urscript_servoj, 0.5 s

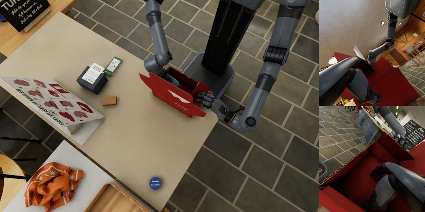R joints 41 31 -56 81 81 -57 -55, 532 -17 818, 0 1 -100, -6 100 1, 73, tips 17 2 124, 28 92 125, 6 90 124, -17 92 121. L joints 20 21 6 61 110 -97 -96, 519 163 891, 4 -82 -58, -3 58 -82, 63, tips 17 -7 124, 27 -86 125, 6 -86 124, -16 -87 121. Torso joints 740. Base. Camera 930 245 1821, -26 -24 -93, -61 79 -4
servoj([0.7089, 0.5389, -0.9770, 1.4144, 1.4158, -0.9992, -0.9518]) # right
rq_move(61) # right
set_thumb([0.017, 0.002, 0.124]) # right
set_index([0.028, 0.092, 0.125]) # right
set_middle([0.006, 0.090, 0.124]) # right
set_ring([-0.017, 0.092, 0.121]) # right
servoj([0.3507, 0.3680, 0.0982, 1.0639, 1.9201, -1.6843, -1.6737]) # left
rq_move(88) # left
set_thumb([0.017, -0.007, 0.124]) # left
set_index([0.027, -0.086, 0.125]) # left
set_middle([0.006, -0.086, 0.124]) # left
set_ring([-0.016, -0.087, 0.121]) # left
set_torso([0.740])
set_base([0.000, 0.000, 0.0000])

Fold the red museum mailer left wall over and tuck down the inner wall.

servoj([0.7124, 0.5188, -0.9864, 1.3686, 1.4207, -1.0005, -0.9704]) # right
rq_move(60) # right
set_thumb([0.016, 0.005, 0.124]) # right
set_middle([0.006, 0.096, 0.125]) # right
set_ring([-0.016, 0.092, 0.121]) # right
servoj([0.2955, 0.3741, -0.0395, 1.2907, 1.7056, -1.5002, -1.5417]) # left
rq_move(93) # left
set_thumb([0.017, -0.009, 0.124]) # left
set_ring([-0.016, -0.082, 0.121]) # left
set_torso([0.739])
set_base([0.000, 0.000, -0.0001])
